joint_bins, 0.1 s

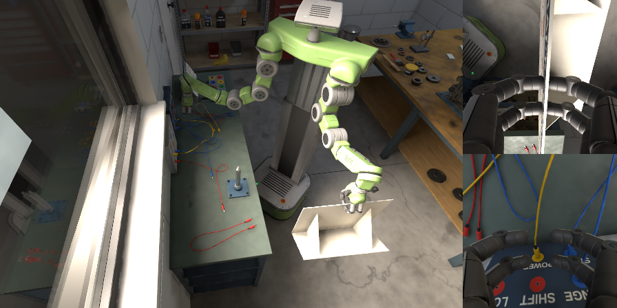R joints 56 8 40 71 122 147 24, 356 -597 128, 8 -9 -99, 76 65 1, 23, tips 18 -20 130, 18 19 130, -18 20 130, -18 -19 131. L joints 46 -18 90 45 111 158 -69, 366 493 189, 0 1 -100, 70 72 1, 0, tips 18 13 129, 18 -2 128, -18 -2 129, -18 13 129. Torso joints 707. Base. Camera 1126 437 1250, -48 -41 -78, -64 77 -1

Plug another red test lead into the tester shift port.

138 142 118 117 133 121 131 47 128 128 128 128 128 128 128 128 128 128 128 128 128 128 128 128 128 128 128 0 128 128 128 128 128 128 128 128 128 128 128 128 128 128 128 128
